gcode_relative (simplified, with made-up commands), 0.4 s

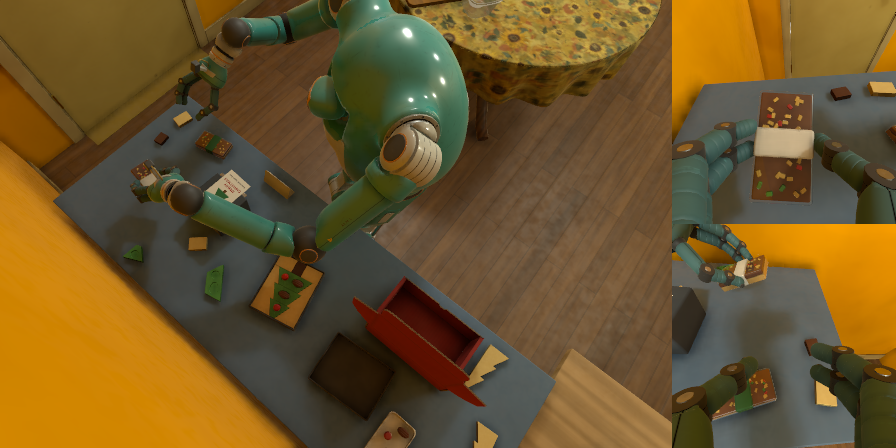R 496 -159 133, 70 36 -62, 55 -82 14, 49, tips 0 -34 146, 12 33 147, -12 33 147. L 630 24 103, 48 -66 -57, -84 -53 -10, 50, tips 0 34 145, 12 -33 147, -12 -33 146. Base. Camera 326 664 1093, -12 -37 -92, -97 25 3

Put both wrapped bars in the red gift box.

T1 G91 G1 X1.7 Y9.2 Z-23.6 A-8.4 B-3.7 C31.4 S70.6
T1 M100 (thumb) 0.0 -1.3 0.0
T1 M100 (index) 0.0 1.0 0.1
T1 M100 (middle) 0.0 1.9 0.1
T2 G91 G1 X0.0 Y0.0 Z0.0 A0.0 B0.0 C0.0 S35.1
